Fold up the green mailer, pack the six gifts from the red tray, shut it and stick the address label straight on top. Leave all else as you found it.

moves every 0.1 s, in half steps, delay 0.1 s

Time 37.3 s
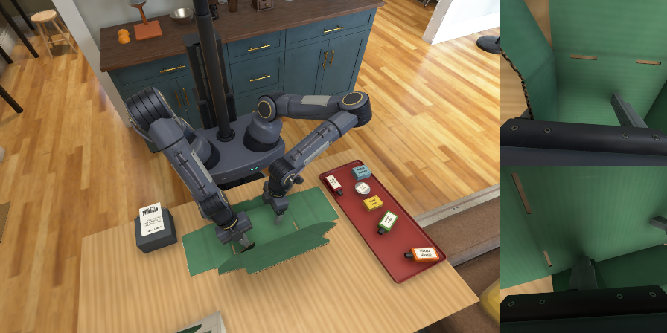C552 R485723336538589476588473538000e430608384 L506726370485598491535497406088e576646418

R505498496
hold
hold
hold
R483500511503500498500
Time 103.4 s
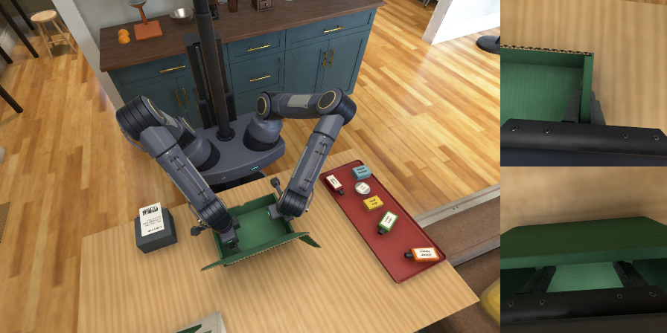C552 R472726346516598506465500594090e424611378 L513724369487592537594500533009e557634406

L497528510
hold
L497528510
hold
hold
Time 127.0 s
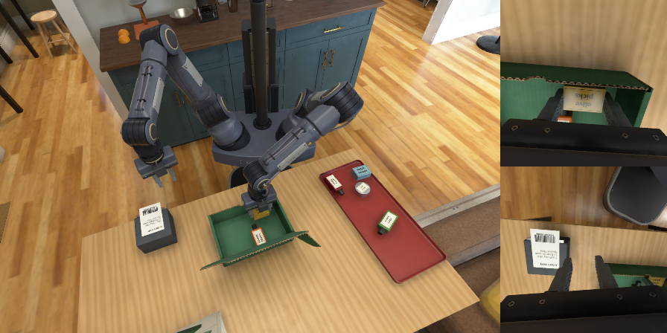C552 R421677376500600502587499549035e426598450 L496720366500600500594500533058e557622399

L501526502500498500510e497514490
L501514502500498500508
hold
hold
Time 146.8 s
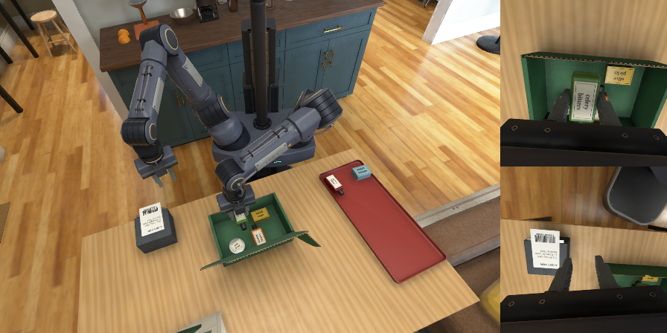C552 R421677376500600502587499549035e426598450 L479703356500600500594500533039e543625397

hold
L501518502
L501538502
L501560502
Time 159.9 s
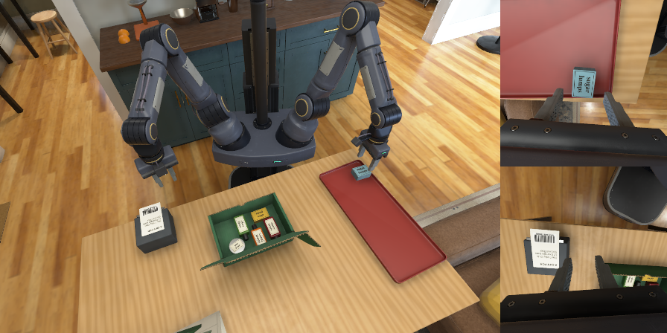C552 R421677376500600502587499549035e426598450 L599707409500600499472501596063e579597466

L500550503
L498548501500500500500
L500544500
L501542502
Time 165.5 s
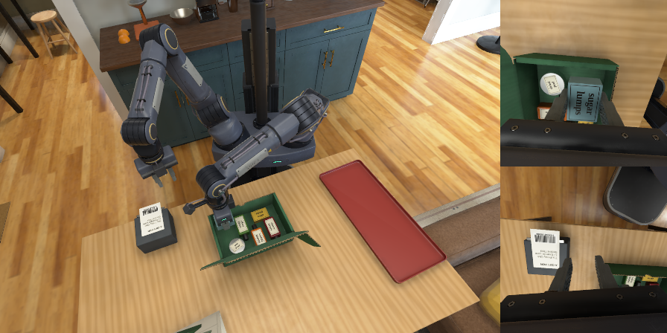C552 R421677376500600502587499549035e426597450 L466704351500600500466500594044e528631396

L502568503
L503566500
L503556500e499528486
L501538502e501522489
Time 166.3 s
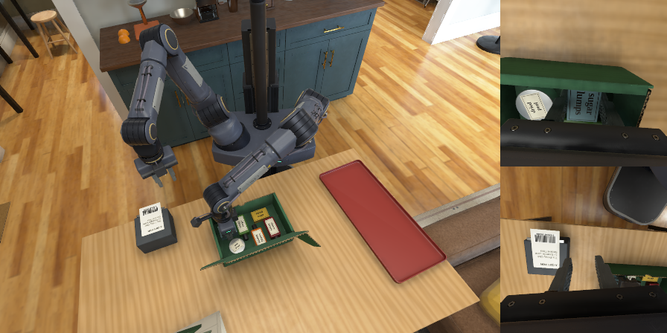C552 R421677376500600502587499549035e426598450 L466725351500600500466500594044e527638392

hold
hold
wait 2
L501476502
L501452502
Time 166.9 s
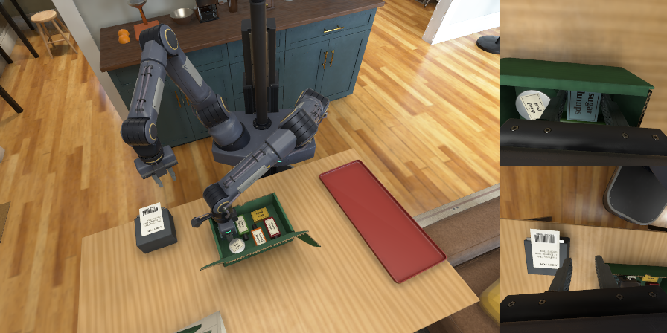C552 R421677376500600502587499549035e426598450 L466725351500600500466500594053e527638392

L501426502
L502412503500502500500
L505404503500506500500
L514412504502514499512
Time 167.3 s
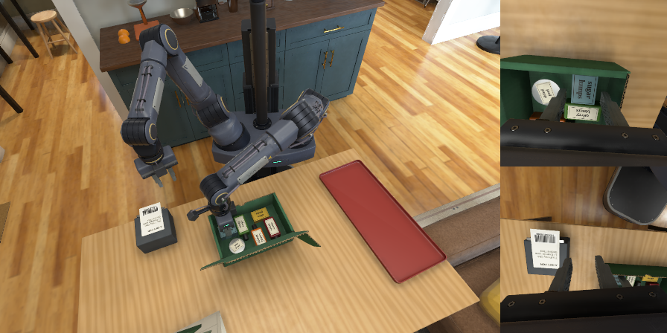C552 R421677376500600502587499549035e426598450 L466711351500600499467501594053e528632396

L539428507502540499500e542472508
L566444512500568500500e572468504
L588454514500588500500e587466507
L593458518500598500500e591470512
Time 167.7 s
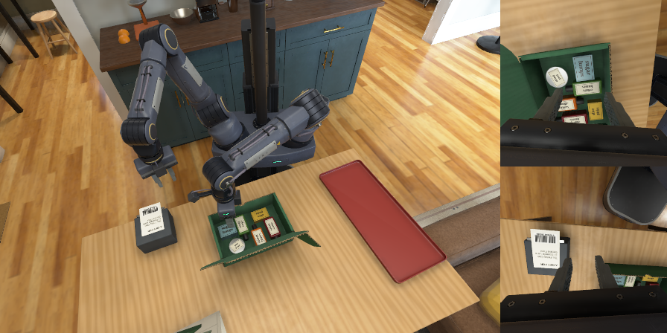C552 R421677376500600502587499549035e426598450 L474695352500600500495500600065e537625398

L598458517500604500500e594474515
L595460516502604499500e589480519
L595462516502604499500e584484522
L596462518502604499500e584488528
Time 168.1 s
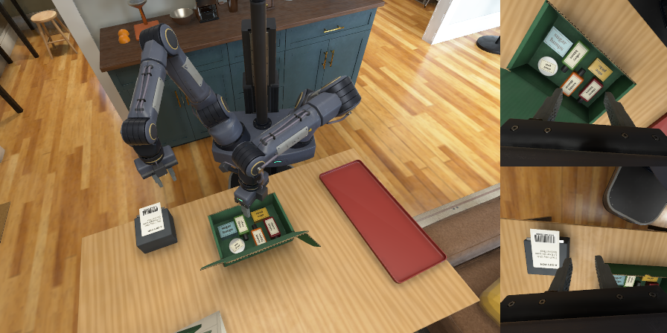C552 R421677376500600502587499549035e426598450 L494686356500600499565501576065e557619402

L598460517502604499500e582490532
L596460515502602499500e576492534
L596460515502602499500e571494538
L596462518500604500500e569496542
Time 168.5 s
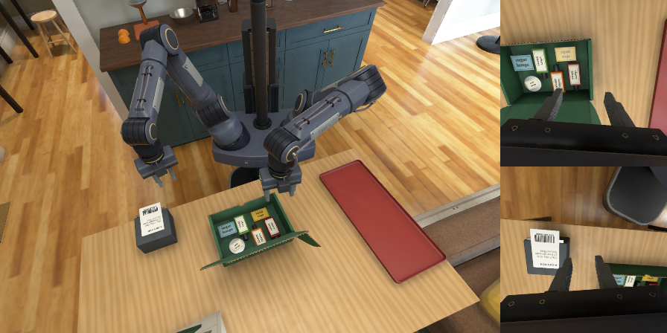C552 R421677376500600502587499549035e426598450 L512679358500600499598500519065e575616409

L593462518500602500500e562496543
L592462516502600499500e556498542
L577468513502584499500e542500533
L557476511502562499500e530502525
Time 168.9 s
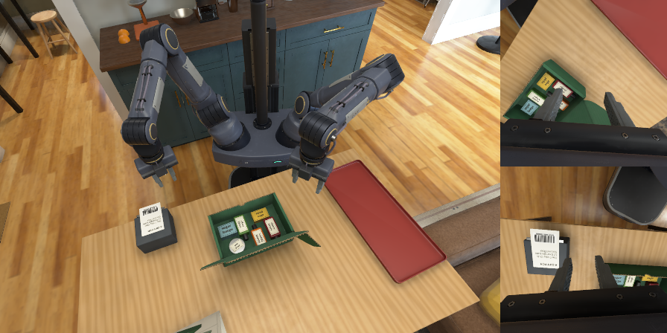C552 R421677376500600502587499549035e426598450 L535670362499600500579500438065e589615419

L531486506499536498500
hold
hold
hold
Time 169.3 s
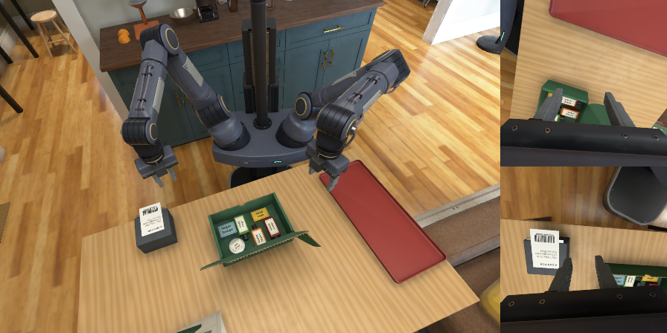C552 R421677376500600502587499549035e426598450 L543666363500600499557500418065e593615423

hold
hold
L500500503
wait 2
L498498501
hold
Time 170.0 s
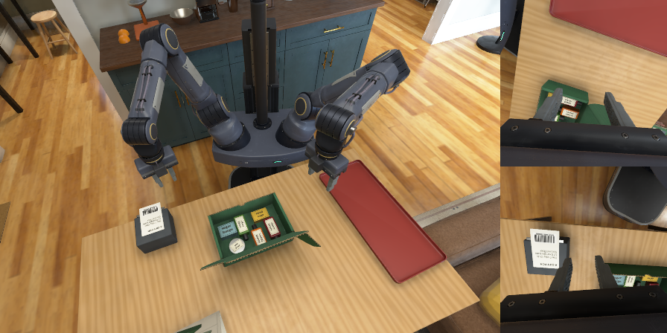C552 R421677376500600502587499549035e426598450 L542667363500600499557499418065e593615423

hold
B501497503
B503488511
B506475523
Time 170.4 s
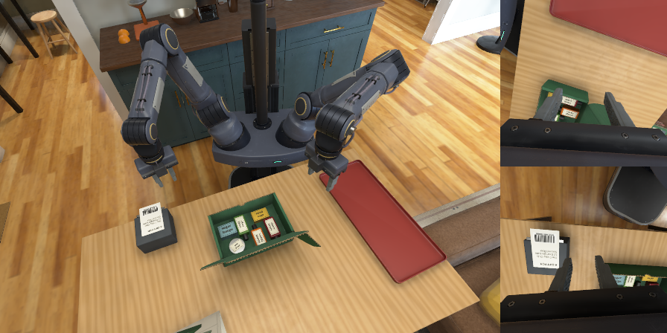C552 R421677375500600502587499549035e425598450 L542667363500600499557499418065e593615423

B510462535
L494498502 B513451544
B515445550
B517441554
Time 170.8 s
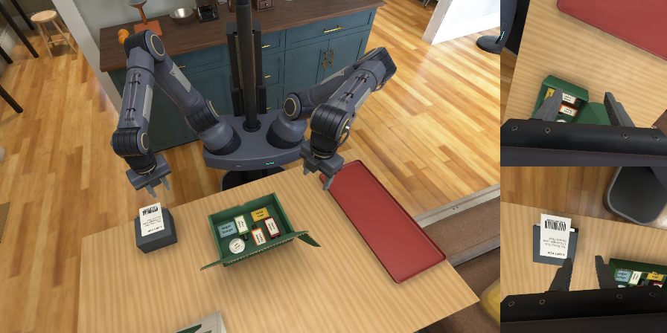C552 R417677364500600502582499557035e414598438 L538667364500600499565500424065e583615427

B517441554
B516443553
B513451546
B511460538
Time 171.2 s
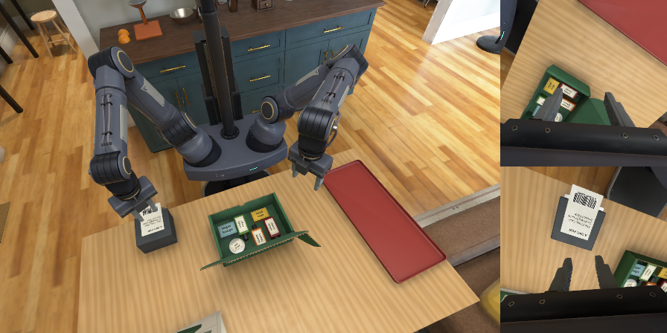C552 R411677344500600502572499569035e396598417 L531667363500600499576499435065e565615433

B508469528
B504484515
hold
hold
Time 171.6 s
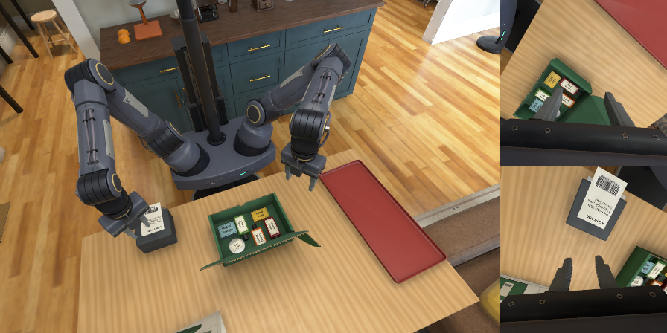C552 R409677333500600502566499575035e389598405 L527667362500600500581499442065e555615436

hold
hold
hold
hold
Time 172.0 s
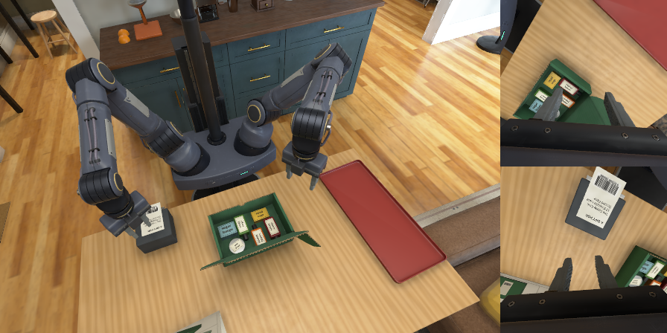C552 R410677333500600502566499575035e389598405 L528667363500600499581499442065e556615436

hold
R521494488500488500500 L506498495500512500500
R546488474500474500500 L512498486500528500500
R572484458502460499500 L520500477501542502500
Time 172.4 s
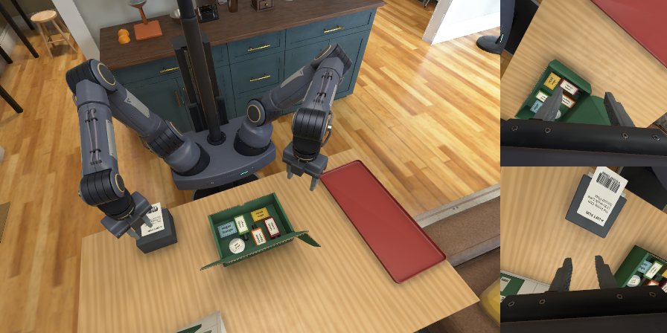C552 R413676331500600502561499579035e390598404 L529666362500600499577499437065e556615435

R585482450502452499500 L525498470501552502500
R593480444500448500500 L528498468500556500500
R595478442499446498500 L525496467500558500500
R593478444500446497500 L525496470501556502500e507532461
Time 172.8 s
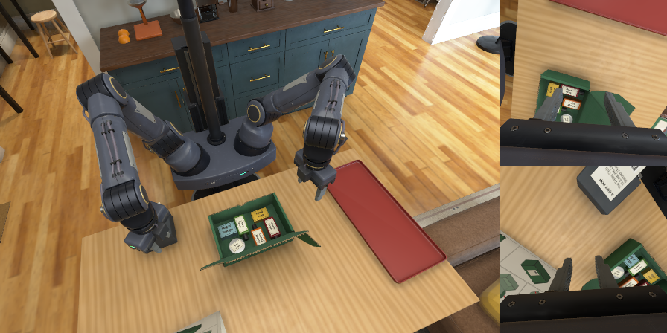C552 R432672320499600503529498596035e399601391 L534666355499600500548501412065e558620429

R592480445502446499500 L526498469501556502500
R593480444502446499500 L528498468500556500500e494516467
R590482446499448498500 L525498467500556500500e486506470
R574492459499456498500 L525496470500556500500e482504471
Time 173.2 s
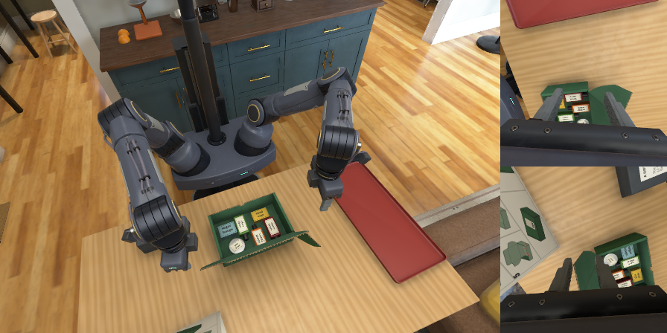C552 R452668307499600504489496599035e414609376 L540666347499600502508502400065e558625421

R559506471499464498500 L525498470500556500500e482510468
R531520491499480498500 L520496474500548500500
R505526506500494500500 L513498482500534500500
R495516509 L507498492500518500500
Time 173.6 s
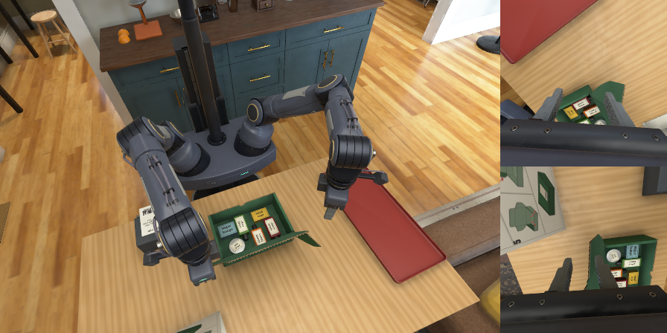C552 R462670302498600503468496595035e424618368 L545666341499600503471502404065e555627415

hold
hold
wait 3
R498498504
hold
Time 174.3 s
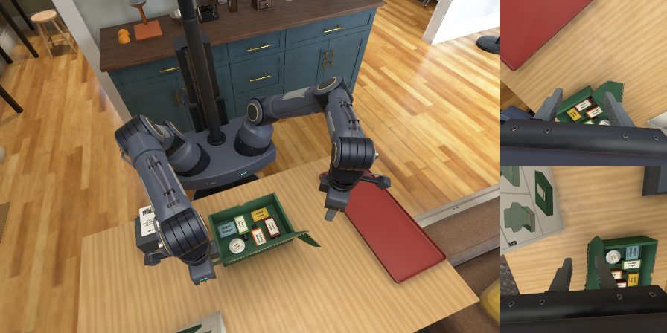C552 R462672303498600504468496595035e423617369 L546666340499600503466503406065e555628414

hold
R498498501
hold
R498502504
R496514508
R493528513500502500500
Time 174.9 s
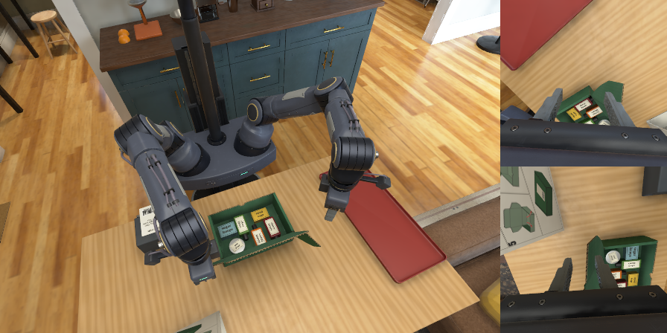C552 R461672303498600504468496595035e422617369 L546666340499600503466503406065e555628414

R492536516499504498500
R491534520499502498474 L498498501
R487522531 L492500499500502500500
R484508544 L485504497
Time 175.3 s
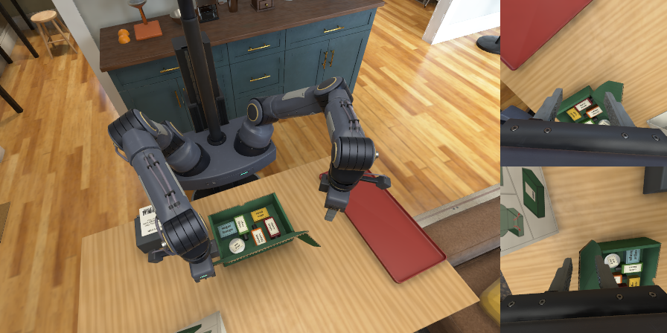C552 R460680307499600503469496595035e419614371 L546666340499600503466503406065e555628414

R481502553 L481504495
R482500551 L481504495
R488502533501500502477 L474506493
L466508489
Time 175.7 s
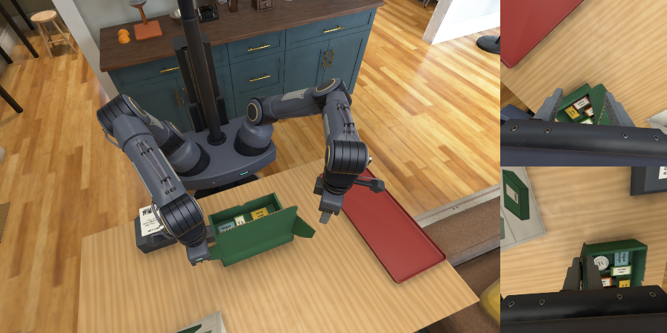C552 R456680317499600503469497595003e413608378 L542667339499600503466503406065e553628412

L462508487
L464506490
L476502496
hold
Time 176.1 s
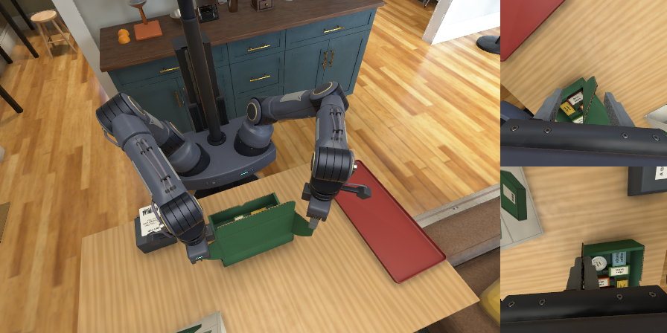C552 R456680317499600504469496595002e413607379 L535668336499600503465503406065e551629409

hold
hold
L498522501
L497546502
L498554504e522520503
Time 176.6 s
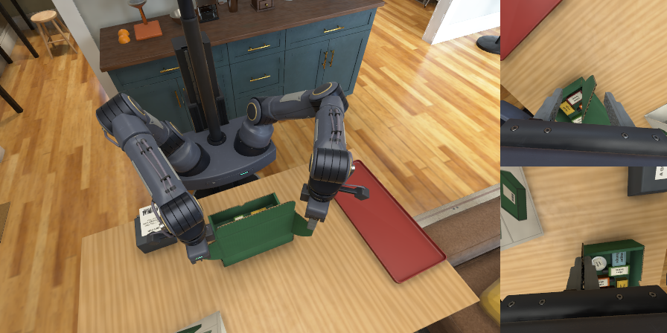C552 R456680317498600504469496595002e413607379 L534670336499600503465503406065e551629409

L499550506498496501460e522520503
L500530510499478498460e515506509
L499510518499460498460
L499498521499450498500
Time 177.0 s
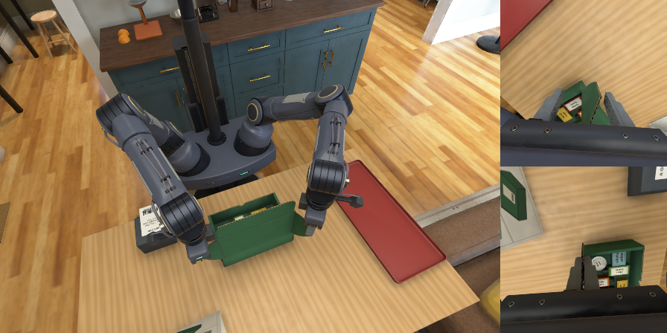C552 R456680317498600504469496595002e413607379 L534681337499600503472502404065e555632410

L500496523502448499460
L497498522502450499460
L493498521502450499471
L492498522502448499500
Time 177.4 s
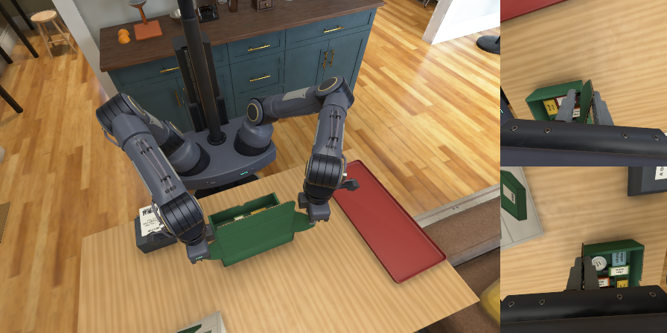C552 R456680317498600504469496595002e413607379 L534681341499600503509503400025e556628415

R498500504499506498500 L489498522500446500500e501488517
R498500517497536500500 L485498522499438498500e499484518
R500500528497566500500 L479498525499428498500e495478522
R502500537496582501500 L474498526496420498500e489472524
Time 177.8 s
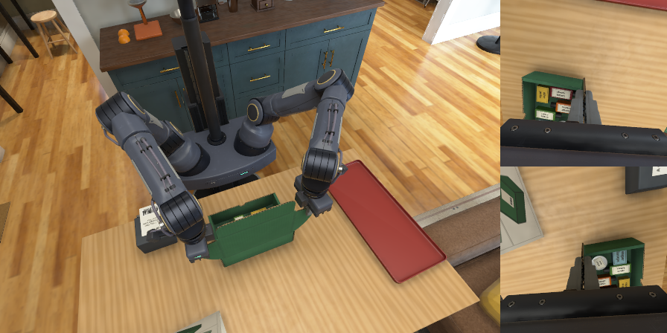C552 R456680319499600503479497598002e412606380 L532680346499600503548503412002e555624419

R504500537497584500500 L473498524496420498500e486472524
R510500538496580498500 L471500521494424499500e486472524
R513502536495576497500 L468502518492428499500e483472524
R514504537493574495500 L467502516490428500500e482472525
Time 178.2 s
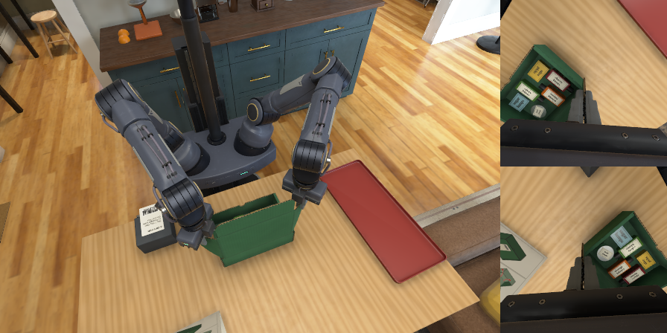C552 R456680326500600500537500593002e412602387 L527680351500600500588500453002e553618425

R516504536492572493500 L465504517489428499500e480472523
R520506538490580490500 L461506516483420501500
R522512544483586485500 L457510516476416502500
R515518544474568480500 L462518523466434499500
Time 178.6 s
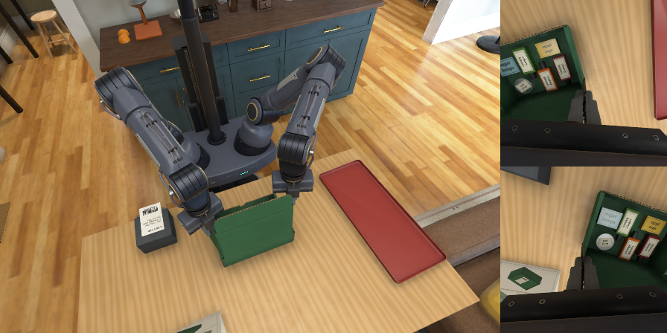C552 R459681333503600492581502558002e411598395 L520682354503600492600498507002e548611430

R504524543465540479500 L472524530457460494500
R496530539460520478500 L481530533453478489500
R491532533461506483500 L488530530456492487500
R490530526464502487500 L492530525462498487500
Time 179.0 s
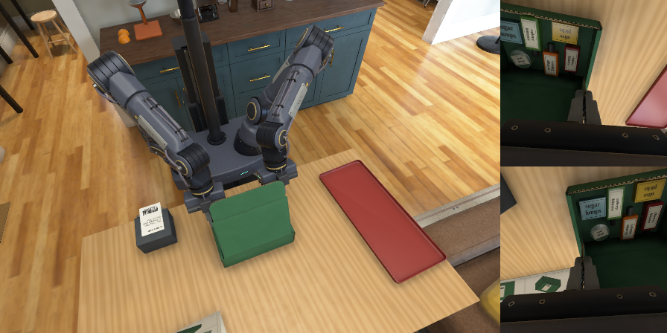C552 R461686341512593465596498527002e402595408 L513687360513593465591503541002e541603443

R490528523468502489500e503494533 L493526521467500488500
R492526519474502490500e521494532 L495524519471500490500
R495522517475500492500e532494528 L497522515474500490500
R494518512481498495500e539494523 L499518511480500491500
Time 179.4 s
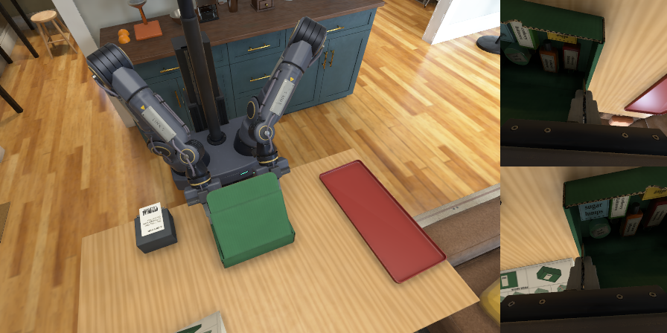C552 R459693346520580443596495527002e402593415 L512693364520580443592505540002e537600448

R493520511482498497500e540496512 L497518510483500491500
R492520509482498497500 L497518510483502491500
R495518509483498495500 L499516508483502491500
R498510507491500495500 L499508506488500494500
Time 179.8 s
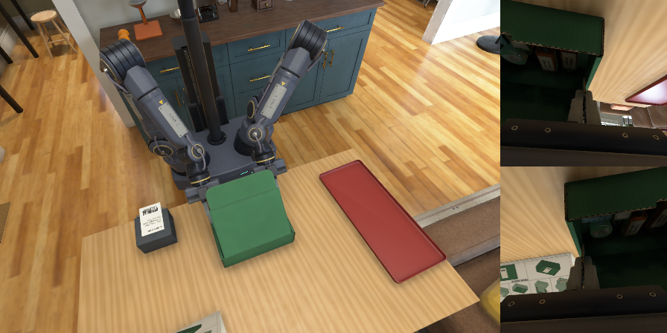C552 R458697348524569432595497530002e409593417 L511698367524569432593504537002e537601443

hold
L498498501
hold
hold
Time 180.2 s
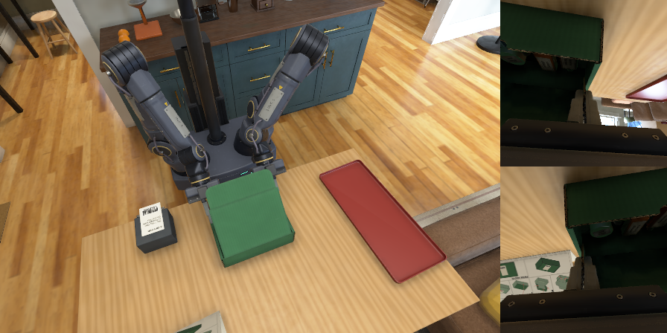C552 R458698349525565429595496530002e411593415 L511699367526565429593504537002e537602440

R500500503500498500516
hold
R501500502501498502500
R500496503500498503500
